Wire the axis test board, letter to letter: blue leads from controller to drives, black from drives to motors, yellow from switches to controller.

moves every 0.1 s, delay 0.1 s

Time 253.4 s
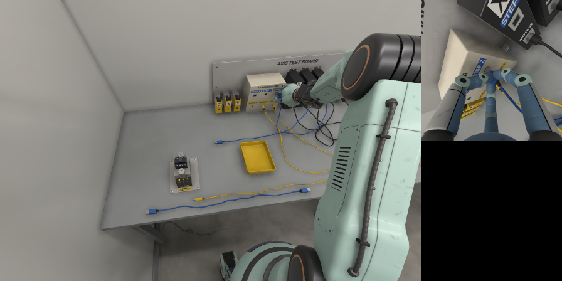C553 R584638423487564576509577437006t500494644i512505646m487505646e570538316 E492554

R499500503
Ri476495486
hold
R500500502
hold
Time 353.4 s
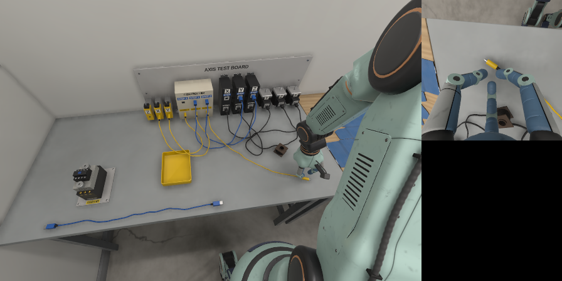C553 R595659332528596492408529526019t500483647i515509647m485509647e563521300 E492554

R503510493500499500500
R504511495
R504511497
R503509498
R502507499
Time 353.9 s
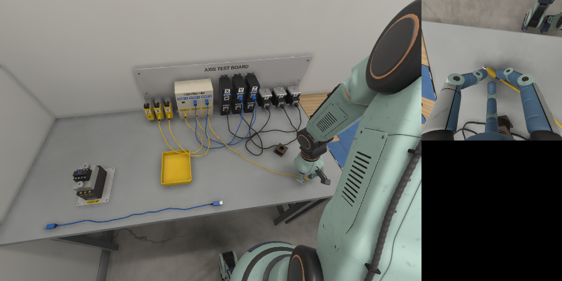C553 R597664329528596493408529524019t500483647i515509647m485509647e565524304 E492554

R501505500
R500503500
hold
hold
R501502500
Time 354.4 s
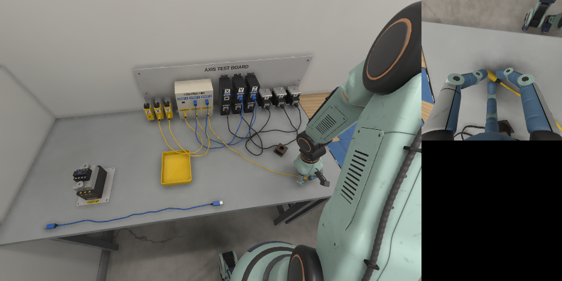C553 R597666329529595493408530524018t500483646i515509647m485509647e566525304 E492554

R503502499
R503502499t500499501
R503502499
R503502499
R503502499i496497500m504498500
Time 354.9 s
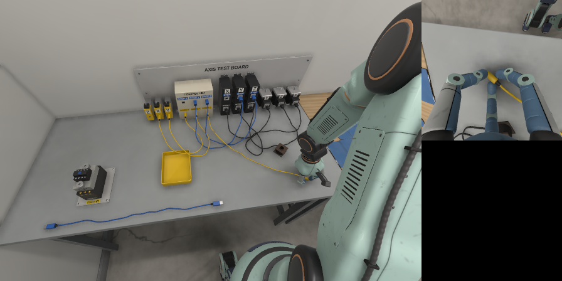C553 R598666329529596493408530524018t500483647i515509646m485509647e566525304 E492554

hold
R502502500i496498500m504498500
R503501499i496498500m499500500
Rt500503499i497499498m503498498
R502502499t500507497i493496496m507496496
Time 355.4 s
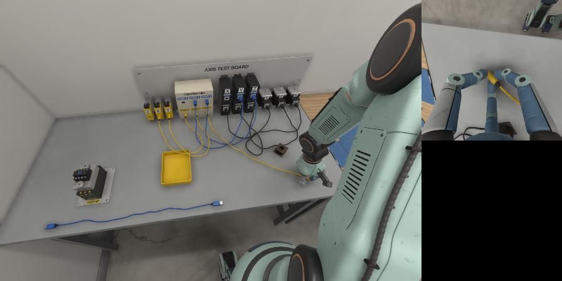C553 R600666329529596493408529524014t500483647i511506647m487507647e567525304 E492554

Rt500509496i491495494m511494494
R501501500t500507497
hold
R500499500
R500497500
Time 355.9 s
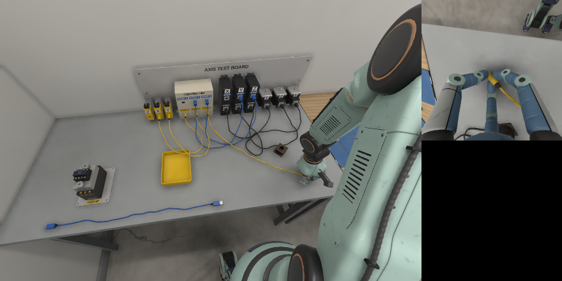C553 R600666329529596493408530524011t500485646i510506646m488506646e567525304 E492554

R500495500
R500493500
R500490500t500502499i491497496m511497495
R500487500
R500485500i490498495
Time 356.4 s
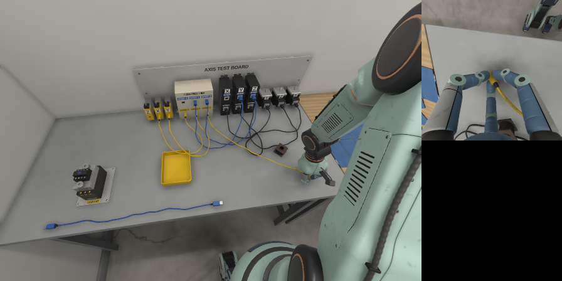C553 R600662329529596493408529524009t500488645i511505646m488506646e566522300 E492554

R500484500
R500487500m511497495
R500491500
R500495500
hold
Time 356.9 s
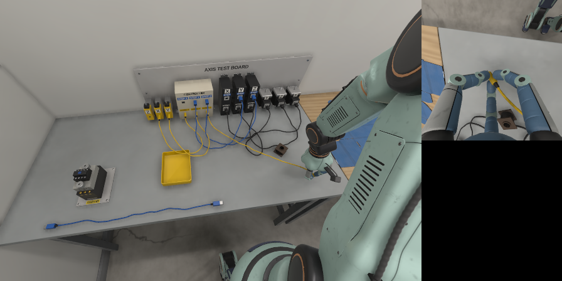C553 R600655329528596493408529524009t500488645i511505645m488506646e564518296 E492554

hold
Ri489499495
Rt500501500m512498495
R499499500t500502499i488498494m514497493
R492492503t500507497i483495490m519494489
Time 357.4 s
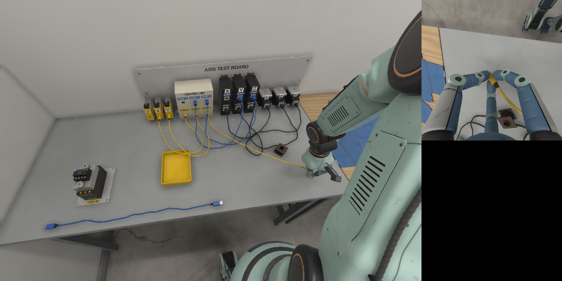C553 R600655329528596493408529524009t500488645i510505645m488506646e564518295 E492554

R482484506500499500500t500508496i482495489m520493488
R471475509500498500500t500507497
R462468511499497499500i481495489m520493488
R455465513499494498500
R451466514499490497500t500505497m520494488
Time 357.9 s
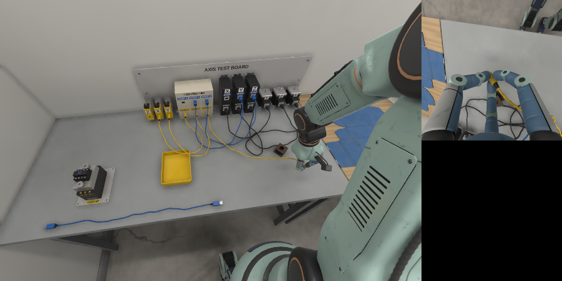C553 R582640334531595494407531519007t500489644i510505645m489506646e554512286 E492554

R449471515499487496500m520494489
R445474517499484495500
R444480517500481494500t500505498i482495490
R442484517501478493500
R442491517501477493500i481495489m520494488
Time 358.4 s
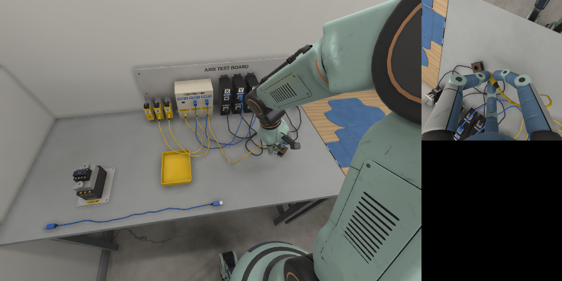C553 R553627343542591505410542489007t500489644i510505645m489506646e543509280 E492554

R441495517501477493500m521494488
R441498517503477493500t500504498
R441500517504477493500i481496490m520494489
R441501516504476493500
R441501517504476494500m520494488
